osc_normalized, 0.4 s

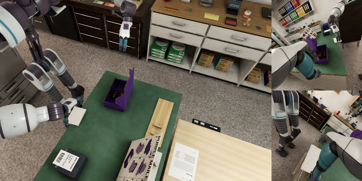R 360 -272 884, 0 0 -100, -7 100 0, 119, tips 21 -26 146, 30 141 147, 6 141 148. L 494 225 1078, -9 -18 -98, -42 90 -13, 37, tips 19 -26 153, 30 -84 155, 6 -84 155. Base. Camera 903 -651 1879, -19 56 -81, 94 35 3

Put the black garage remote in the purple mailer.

[-0.082, -0.004, -0.008, 0.006, 0.008, 0.015, -1.00, 0.001, 0.013, -0.002, 0.000, 0.000, 0.000, 0.000, 0.000, 0.000, 0.000, 0.000, 0.000, 0.000, 0.000, 0.000, 0.39, 0.000, 0.000, 0.000, 0.000, 0.000, 0.000, 0.000, 0.000, 0.000, 0.000, 0.000, 0.000]
